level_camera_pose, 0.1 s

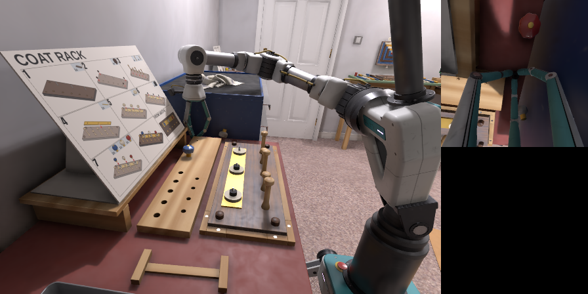R -92 350 851, 0 100 -1, 47 1 88, 13, tips 0 -11 199, 12 7 199, -12 7 199. Base. Camera 362, 1 42 91, 100 -3 0
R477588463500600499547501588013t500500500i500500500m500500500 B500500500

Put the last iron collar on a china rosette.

R481584459500600499548501588000t500505498i491495497m507496498
